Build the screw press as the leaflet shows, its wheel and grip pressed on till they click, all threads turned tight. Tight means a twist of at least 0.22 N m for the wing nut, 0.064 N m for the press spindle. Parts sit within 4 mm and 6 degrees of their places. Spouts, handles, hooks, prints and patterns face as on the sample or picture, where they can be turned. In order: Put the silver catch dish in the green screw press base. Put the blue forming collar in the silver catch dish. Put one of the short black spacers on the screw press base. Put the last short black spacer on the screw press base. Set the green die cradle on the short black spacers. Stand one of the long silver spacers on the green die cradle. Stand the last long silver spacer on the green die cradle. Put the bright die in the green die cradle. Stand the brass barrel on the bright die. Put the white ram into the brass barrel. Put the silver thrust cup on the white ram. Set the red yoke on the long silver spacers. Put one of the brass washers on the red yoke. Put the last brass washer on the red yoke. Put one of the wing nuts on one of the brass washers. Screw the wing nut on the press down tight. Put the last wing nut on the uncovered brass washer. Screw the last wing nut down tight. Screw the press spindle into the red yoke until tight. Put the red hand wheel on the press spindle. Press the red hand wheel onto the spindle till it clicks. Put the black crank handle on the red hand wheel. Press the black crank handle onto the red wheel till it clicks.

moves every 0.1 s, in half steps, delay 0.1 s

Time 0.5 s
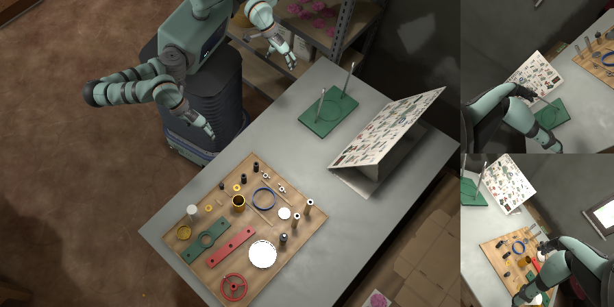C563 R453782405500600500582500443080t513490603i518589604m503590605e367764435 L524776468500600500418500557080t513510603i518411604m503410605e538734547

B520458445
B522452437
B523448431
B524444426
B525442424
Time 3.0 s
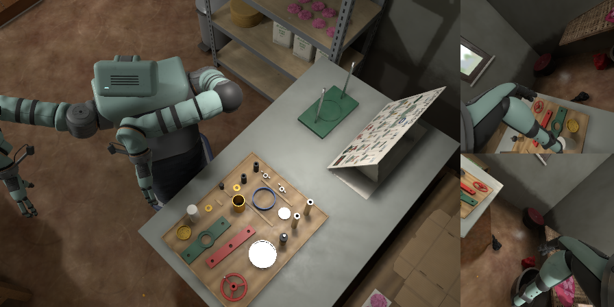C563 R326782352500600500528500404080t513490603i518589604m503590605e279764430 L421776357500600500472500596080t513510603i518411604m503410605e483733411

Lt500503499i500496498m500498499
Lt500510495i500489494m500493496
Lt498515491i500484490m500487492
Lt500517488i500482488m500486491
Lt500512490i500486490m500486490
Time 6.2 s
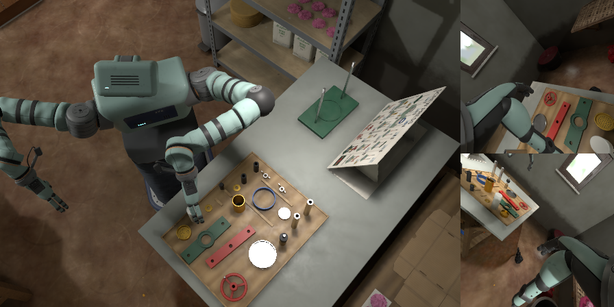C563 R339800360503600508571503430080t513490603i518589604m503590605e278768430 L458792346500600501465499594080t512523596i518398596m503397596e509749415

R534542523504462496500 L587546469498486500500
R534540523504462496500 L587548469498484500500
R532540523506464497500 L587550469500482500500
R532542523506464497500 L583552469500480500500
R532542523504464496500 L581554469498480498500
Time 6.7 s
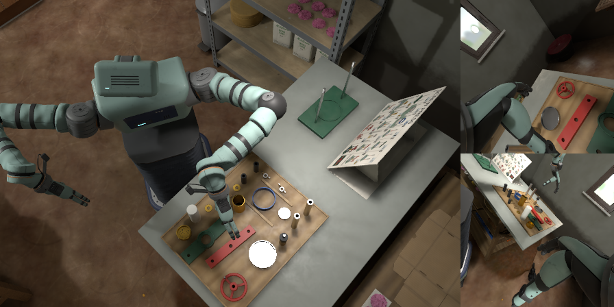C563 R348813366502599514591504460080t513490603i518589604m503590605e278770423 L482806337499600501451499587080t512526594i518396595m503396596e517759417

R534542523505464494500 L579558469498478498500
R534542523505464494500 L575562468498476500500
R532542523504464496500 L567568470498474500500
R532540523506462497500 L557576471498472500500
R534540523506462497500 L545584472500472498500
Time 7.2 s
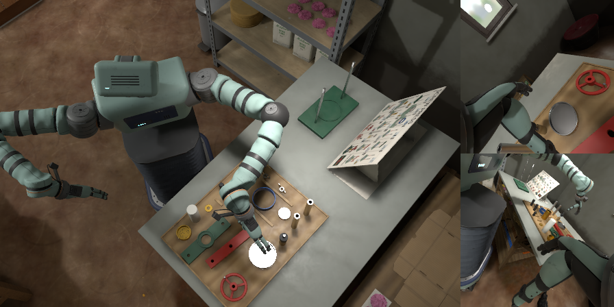C563 R357825372501598520600501494080t513490603i518589604m503590605e280768410 L501825328499600500432499573080t512526594i518396594m503395596e518770413

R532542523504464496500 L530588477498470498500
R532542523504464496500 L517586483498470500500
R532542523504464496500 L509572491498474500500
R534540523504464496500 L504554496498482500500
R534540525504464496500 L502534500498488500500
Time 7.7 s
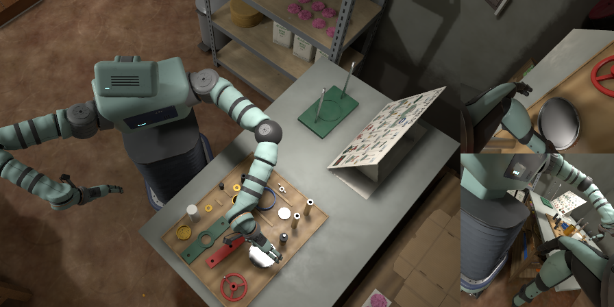C563 R365837377497597524597497526080t513490603i518589604m503590605e286768395 L507846323500600500417500555080t512526594i518396594m503395596e513780405

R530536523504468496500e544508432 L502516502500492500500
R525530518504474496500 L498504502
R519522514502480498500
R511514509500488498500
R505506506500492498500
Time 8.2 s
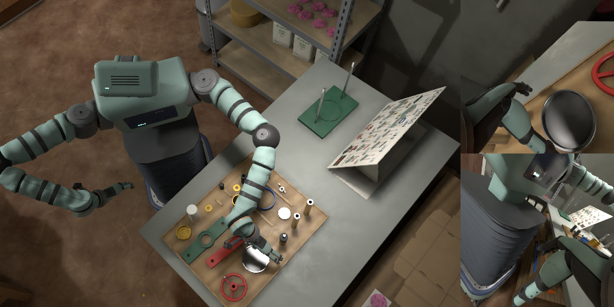C563 R372846382493596526586493550080t513490603i518589604m503590605e296771378 L507850323500600500414500551080t512526594i518396594m503395596e512783403

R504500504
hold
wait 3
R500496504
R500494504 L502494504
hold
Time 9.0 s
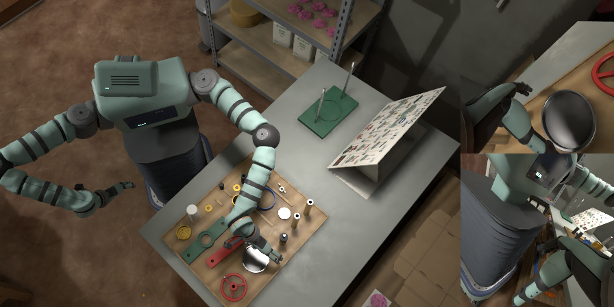C563 R373846383493596526585493551080t513490603i518589604m503590605e297771377 L507849323500600500414500551080t512526594i518396594m503395596e512783404

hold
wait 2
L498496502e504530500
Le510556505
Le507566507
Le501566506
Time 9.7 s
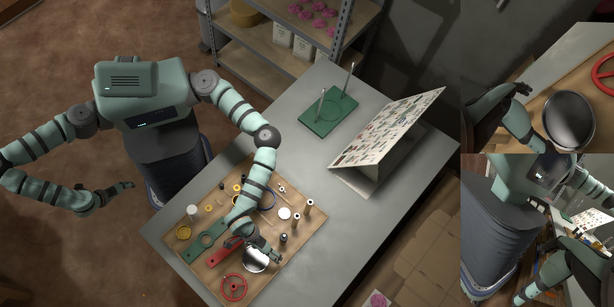C563 R373846383493596526586493551080t513490603i518589604m503590605e297771378 L506849323500600500414499551080t512526594i518396594m503395596e514792405

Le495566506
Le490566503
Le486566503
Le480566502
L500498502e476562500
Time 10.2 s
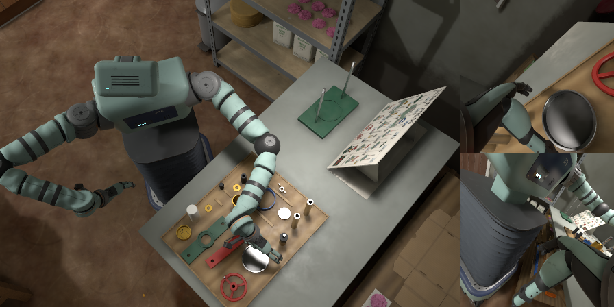C563 R373846383493596526586493551080t513490603i518589604m503590605e297771378 L507849323499600501414499551080t512526594i518396594m503395596e512809407

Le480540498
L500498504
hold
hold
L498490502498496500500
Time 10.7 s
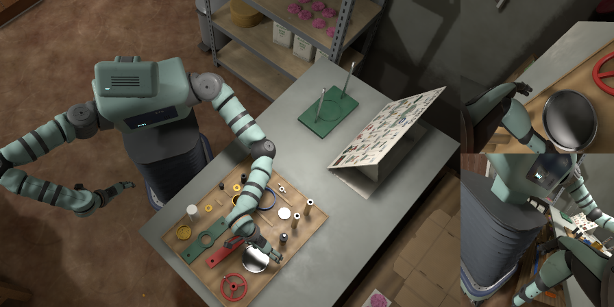C563 R373846383493596526585493551080t513490603i518589604m503590605e297771378 L507849324500600500414500551080t512526594i518396594m503395596e510814407

L494484499498490500500
L483484492500482498500
L473488486500474498500
L471498485500474500500
L477506488498478500500
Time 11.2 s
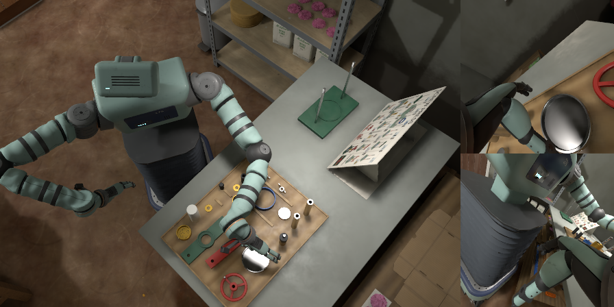C563 R373846383493596526586493551080t513490603i518589604m503590605e297771378 L504847321500600500408500540080t512526594i518396594m503395596e504813402

L489510493498484500500
L496508500500490500500
hold
hold
hold
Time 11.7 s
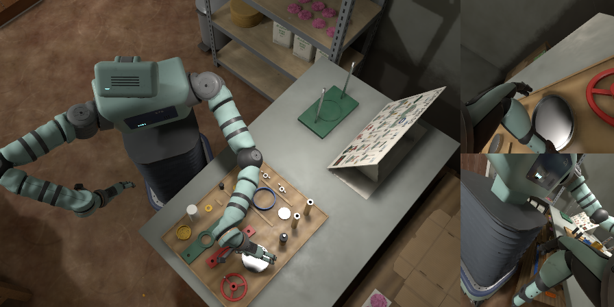C563 R373846383493596526585493551080t513490603i518589604m503590605e297771378 L500849319500600500404500527080t512526594i518396594m503395596e498813398

L502506504t500498501i500501500m500501500
L502514504t501492505i500506503m500503501
L502524504t500497502i500502501m500501501
L502530504t501489506i500507504m500504502
L502524504t501480507i500512505m500507502
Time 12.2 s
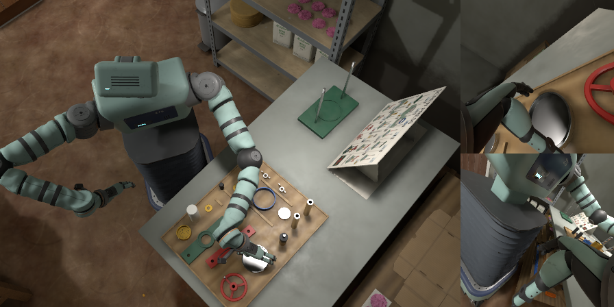C563 R373846383493596526586493551080t513490603i518589604m503590605e297771378 L500854319500600500404500527080t513521597i518399596m503397596e498815399

L500514504t500504497i500497499m500499500
Lt500510494
L500502504t500514493i500491496
Lt500507496i500496498
Lt500502499i500499499
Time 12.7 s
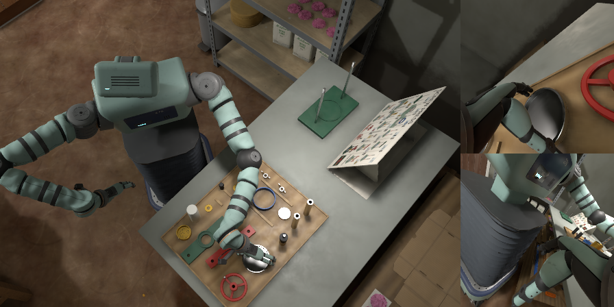C563 R373846383493596526586493551080t513490603i518589604m503590605e297771378 L500857319500600500404500527080t513525595i518396595m503397597e497816399

Lt500499501i500505503m500503502
Lt500496503i500506504m500505503
Lt500495503m500505503
Li500505503m500505503
Lt500497502i500505503m500504503
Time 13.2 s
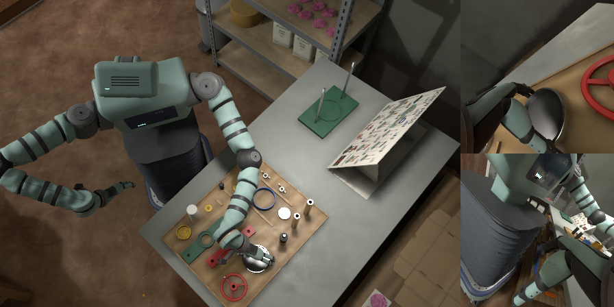C563 R373846383493596526586493551080t513490603i518589604m503590605e297771378 L500857319500600500404500527080t513521597i518402599m503402600e497816399

Lt500498501i500505503m500504503
Lt500498502i500499500m500504503
Lt500497502m500505503
Lt500497502m500505503
Lt500497502i500499499m500506502
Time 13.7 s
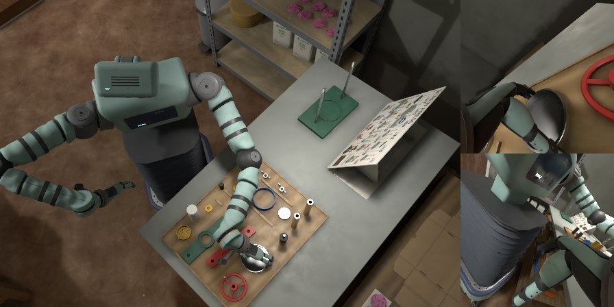C563 R373846383493596526585493551080t513490603i518589604m503590605e297771378 L500857319500600500404500527080t513517600i518403600m503407605e497816399

Lt500497501i500502500m500501500
Lt500491503i500508503m500503500
Lt500483504i500511504m500506500
Lt500479504i500513504m500509501
Lm500510501
L502492504
L502482504i499511504
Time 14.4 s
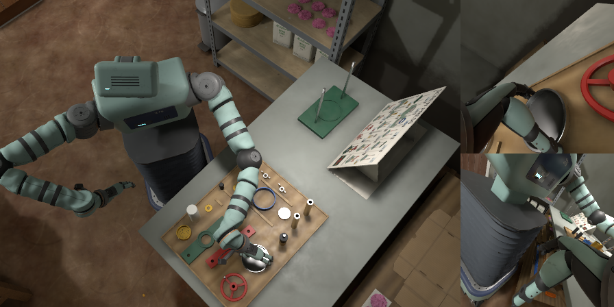C563 R373846383493596526586493551080t513490603i518589604m503590605e297771378 L500857319500600500404500527080t513514601i518407601m503408604e497816399

L500462504
L499442508
L500422522500502500500t499483504m501511502e520478504
L500412542500504500500e533482515
L502428570500504500500e547500532
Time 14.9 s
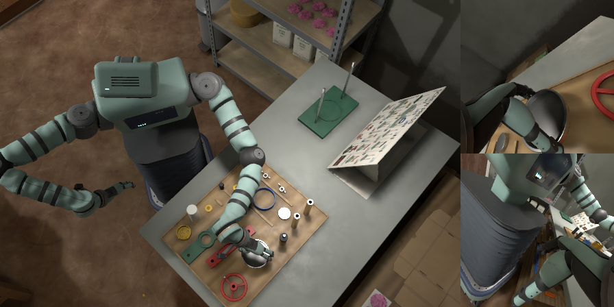C563 R373846383493596526585493551080t513490603i518589604m503590605e297771378 L500841324500600499404501529080t513514601i518407602m503408604e502813401

L506450593e570488550
L519472604502504500500e591458564
L533482607e592446576
L545486604504502502500
L556482597502502502500
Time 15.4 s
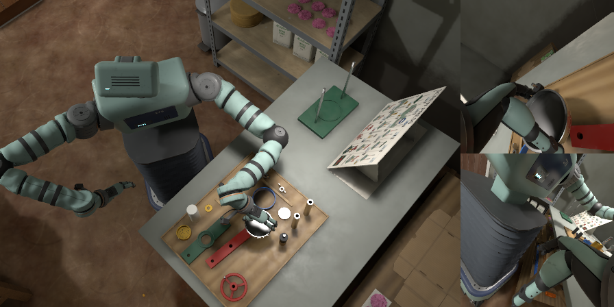C563 R373846383493596526586493551080t513490603i518589604m503590605e297771378 L507833350501600499405501532080t513514601i518407602m503408604e525804420

L562480590502502500500
L567478588504504500500t498482503e544486594
L569476586e536488597
L573476585502502500500
L575476583502502500500
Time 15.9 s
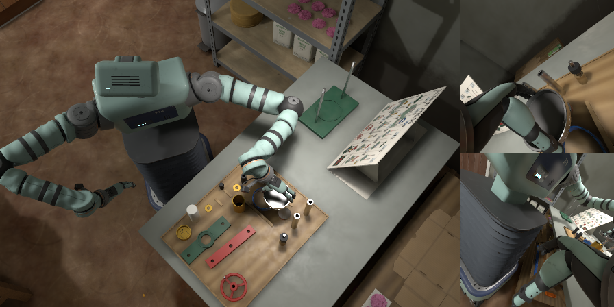C563 R373846383493596526586493551080t513490603i518589604m503590605e297771377 L525828374500600499406500535080t513512602i518406601m503407604e537799448

L575474581500502500500
L575474579500504500500t498485503m501513502e503458605
L574472577e496476596
L572472575502504498500e493516584
L574472575502504498500
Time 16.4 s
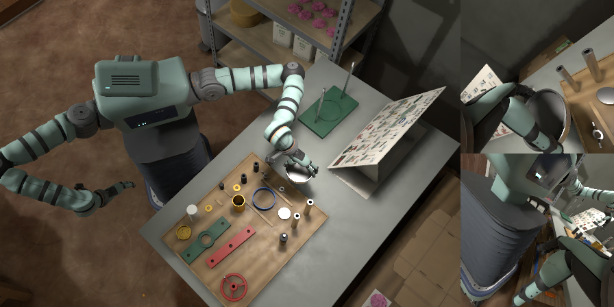C563 R373846383493596526586493551080t513490603i518589604m503590605e297771377 L544822392500600499408500538080t513513602i518406601m503407604e538790472

L578474577
L577474579500502498500e482556549
L575476583
L573478585502502498500
L571482582502502500500
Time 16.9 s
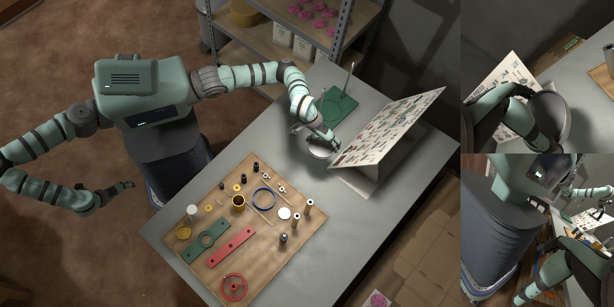C563 R373846383493596526585493551080t513490603i518589604m503590605e297771377 L567815416500600499409501542080t512514602i518407602m503408605e533808490

L569482580502502500500e487538513
L567484584502502500500
L564486590502502500500
L558490593500504498500
L548496597
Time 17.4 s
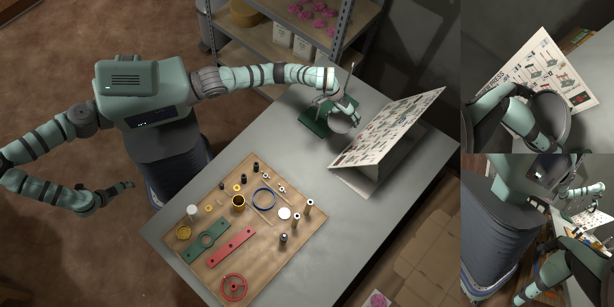C563 R373846383493596526586493551080t513490603i518589604m503590605e297771377 L584811437500600499411500545080t512514602i518407602m503408605e530814493

L531508601502502500500e485528513
L513520602502504500500e478536518
L492540596502504500500e466550527
L475558584t500484503e453562528
L470578568502504502500e448572516
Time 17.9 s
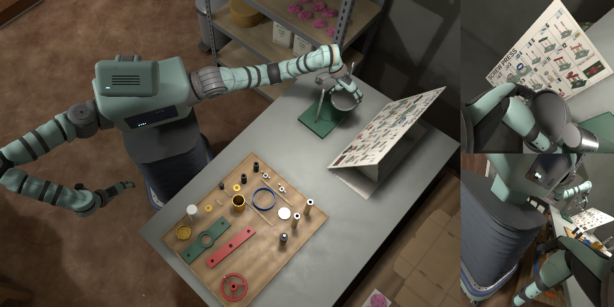C563 R373846383493596526586493551080t513490603i518589604m503590605e297771377 L589817463501600499412501548080t512514602i518407602m503408605e524823499

L475592552e446576501
L481600534500504502500e447574487
L486596521e452566478
L491582513502504500500e462550477
L495566506e472536479
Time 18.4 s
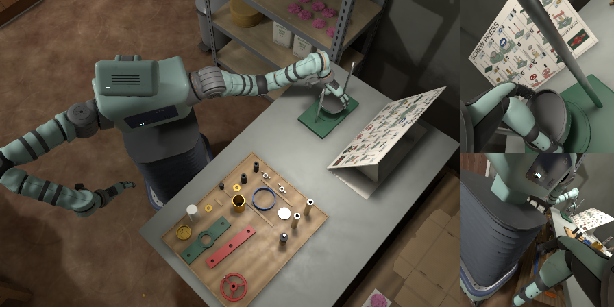C563 R373846383493596526586493551080t513490603i518589604m503590605e297771377 L584843474501600499414501551080t513513602i518406602m503407605e510842499

L496544502e481524484
L496524502
L498508502t498486503i498512503m502513502
hold
hold
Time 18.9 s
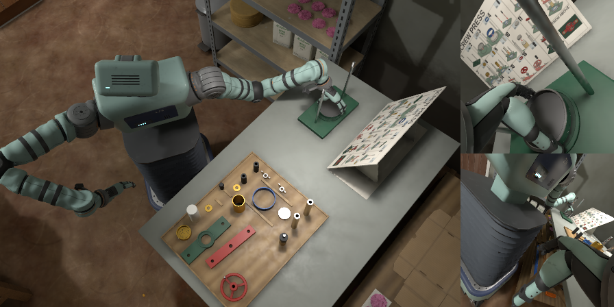C563 R373846383493596526586493551080t513490603i518589604m503590605e297771377 L584852474501600500414501552080t513513602i518406602m504407605e505848496

hold
hold
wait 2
L498494500
Lt499484503i499510503m500512501
hold
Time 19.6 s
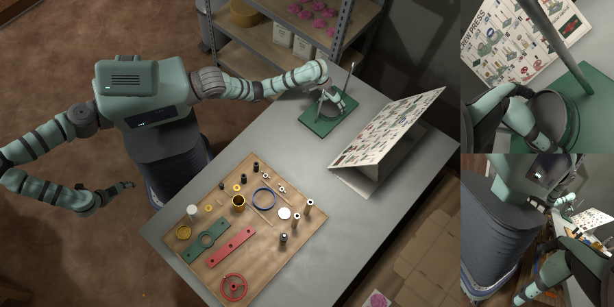C563 R373846383493596526586493551080t513490603i518589604m503590605e297771377 L583852474501600500414501552080t513515601i517407602m504408605e505848496

L498496502
hold
L496498500500502502500
L494500499
L496500500
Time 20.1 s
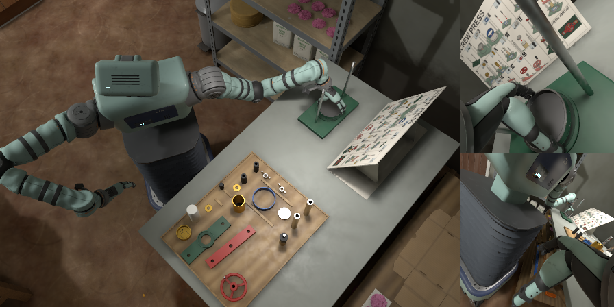C563 R373846383493596526586493551080t513490603i518589604m503590605e297771377 L583852474500600500415500553080t513514602i517407601m503408605e505848496

L498502500
L498504502
L498506502
hold
hold
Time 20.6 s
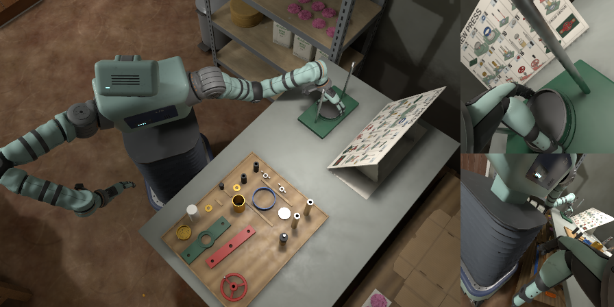C563 R373846383493596526586493551080t513490603i518589604m503590605e297771377 L583854474500600500415500553080t513513602i517406601m503407605e504849496

Lt498490502i500509503m501511502
Lt499497501i500503501m500504501
Lt500501500i500499500m500499500
L500494502t500501499i500499499m500499499
L500482502t500501499i500498499m500498499
L500466500t500501499i500498498m500497498
L498440500498502500500t500505497i500494496m500493495e525472512
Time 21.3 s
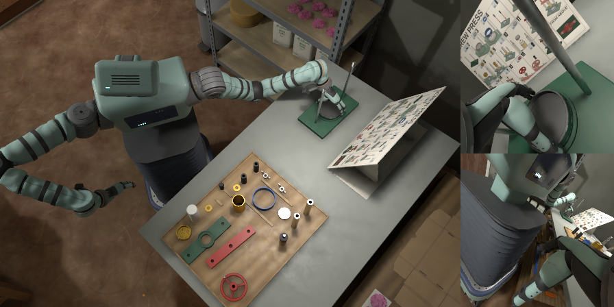C563 R373846383493596526586493551080t513490603i518589604m503590605e297771377 L583852474500600500415500553080t513515601i518404600m503405604e505848496

L498416498500506500500t501507495i500494495m500493494e536456521
L501400490500510500500t500506496i500496497e546440526
L504394482500512500500t499503498i500499500e550428526
L508394473500512500500t499501499i500500501e551422518
L509396463498510500500e550420506
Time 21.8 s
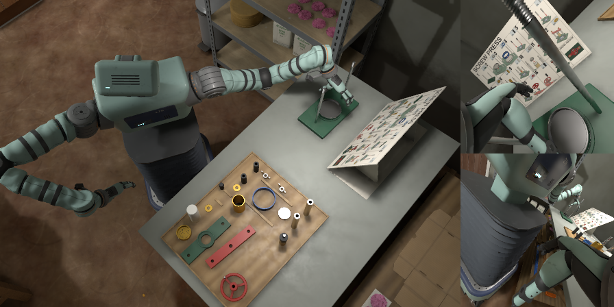C563 R373846383493596526586493551080t513490603i518589604m503590605e297771377 L584828471500600500419499559080t513522597i518398596m503398598e515835502

L512404449498510500500e549422492
L516414435500510500500e548426476
L519428421500510500500
L518442411498510498500m500501500
L508456404498510498500
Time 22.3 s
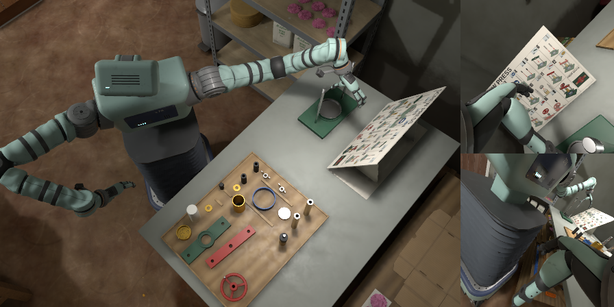C563 R373846383493596526586493551080t513490603i518589604m503590605e297771377 L589804450499600500426499567080t513522596i518399597m503398598e530810496

L495470401498510498500
L474488401498510498500e517482461
L456504404498510498500e511496471
L442516411498510500500e506502480
L431526420498508500500e501510488
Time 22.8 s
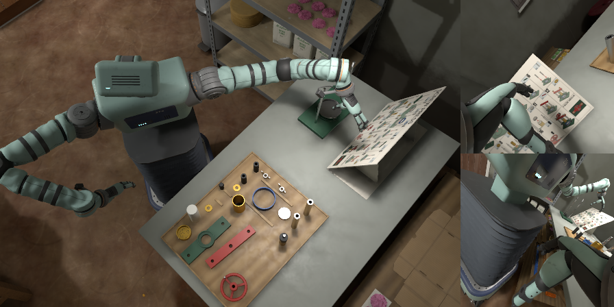C563 R373846383493596526586493551080t513490603i518589604m503590605e297771377 L583802426500600501432499573080t513522596i518399597m503399598e534804489

L424534429498508500500
L419538435496510500500
L417542439496510502500
L417544443498508502500e501514488
L414544444498508502500e501514484
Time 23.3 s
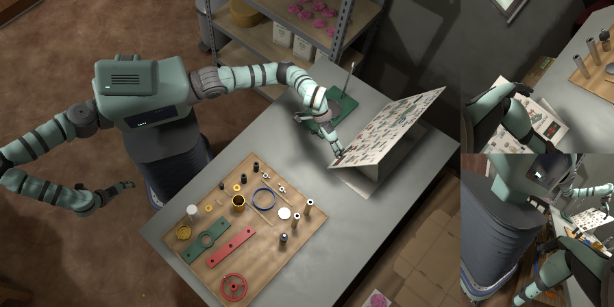C563 R373846383493596526586493551080t513490603i518589604m503590605e297771377 L563812407500600500437500578080t513522596i518399597m503399598e534806487

L413542444498510502500e504506480
L413540444498510502500e506498474
L410540446498508502500e509492467
L408538446498508500500e511484463
L408534446498508500500e512484453
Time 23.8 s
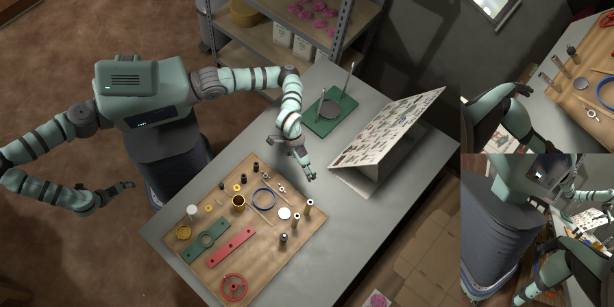C563 R373846383493596526586493551080t513490603i518589604m503590605e297771377 L537825390501600501444500583080t513522596i518399597m503399598e536804479

L404526448498508502500e510490437
L402524451498508502500
L411538458498508502500
L423552465498508502500
L446558477498508502500
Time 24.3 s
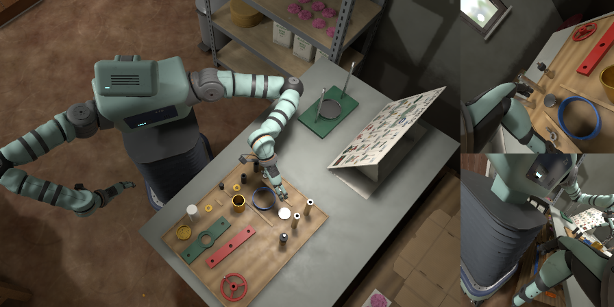C563 R373846383493596526585493551080t513490603i518589604m503590605e297771377 L516835378501600501448500585080t513522596i518399597m503399598e538803465

L473556490e485560487
L488542499
L494526501498502502500
hold
L500500502
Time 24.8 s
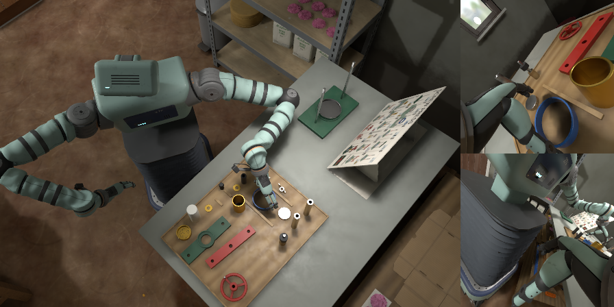C563 R373846383493596526586493551080t513490603i518589604m503590605e297771377 L510847376500600500451500587080t513522596i518399597m503399598e535815461

hold
hold
L498504502t500498502i500503502m500502502
L498514502i500503501m500499500
L498526502500500498500t500493504i500506503m500502501
L498532502t500498501i500501500m501500500
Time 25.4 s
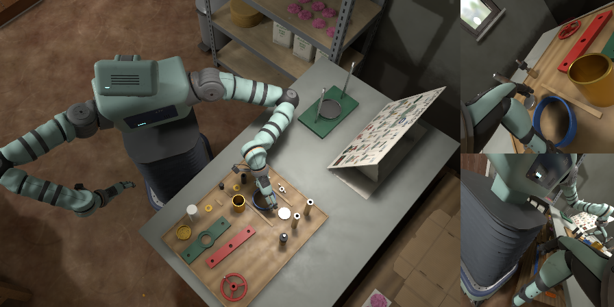C563 R373846383493596526586493551080t513490603i518589604m503590605e297771377 L510849376499600500451500587080t513521597i517401598m503399599e535816462

L498524502t500495502i500504502m500503501
L500514502t500503499i500499500m500501502
Lt500499500i500501500m500501500
Lt500492503i500505502m500503501
Lt500501499i500498499m500501500
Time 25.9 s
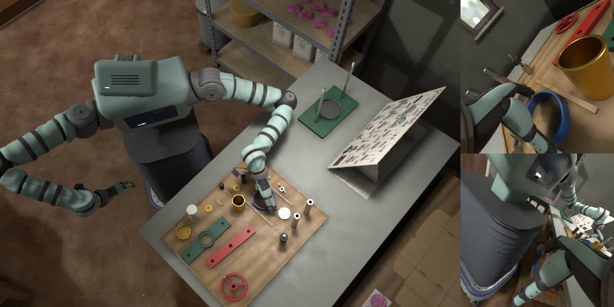C563 R373846383493596526586493551080t513490603i518589604m503590605e297771377 L510855376500600500451500587080t513518599i517404600m503401600e533820462

L498498502
Lt500503499i500498500m500500501
Lt500498501i500503502m500503503
L500496502t500497502m500504503
Lt500497502i500505503m500505503
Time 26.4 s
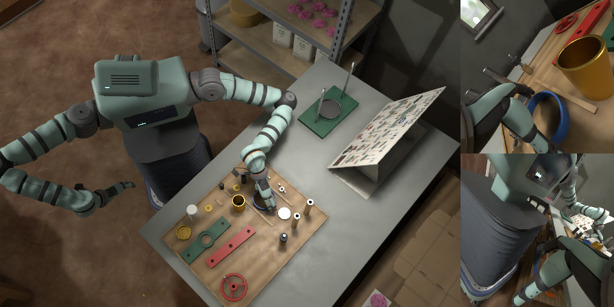C563 R373846383493596526586493551080t513490603i518589604m503590605e297771377 L510855376500600500451500587080t513517600i517404600m503402601e533820462

Lt500498502i500504503m500505503
Lt500498501i500505502m500505502
Lt500495503i500506503m500505502
Lt500493502m500505501
Lt500495502m500504500
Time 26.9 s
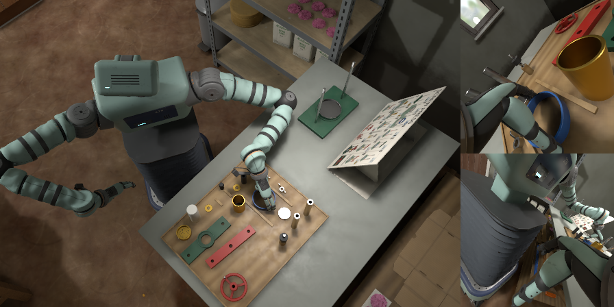C563 R373846383493596526586493551080t513490603i518589604m503590605e297771377 L510855376500600500451500587080t513513602i517411604m503411605e533820462

Lt500499500i500498499m500505500
Lt500494502i500501500m500501500
Lt500487504i500505502m500502501
Lt500480505i500510503m500504501
Lt500480504i500511503m500507501
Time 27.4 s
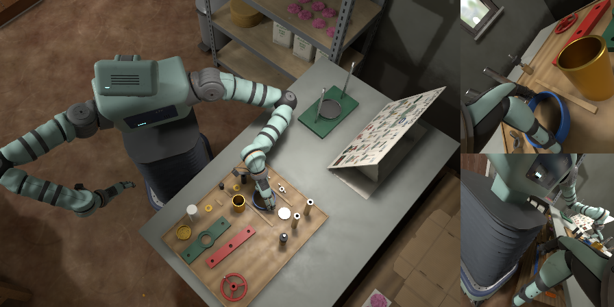C563 R373846383493596526586493551080t513490603i518589604m503590605e297771377 L510855376500600500451500587080t512510603i518410604m503411605e533820462

L500498502m500508501
L500494502
L500484502t501483503i499511503m500508501
L500464502
L500444502
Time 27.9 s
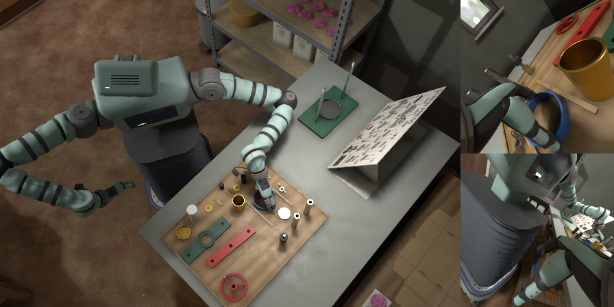C563 R373846383493596526586493551080t513490603i518589604m503590605e297771377 L510853376500600500451500587080t512509604i518411604m503412605e534818462

L500420504500498500500
L502402504
L503392508500498500500e515432485
L507390513500496500500e511428491
L513392517e508424503
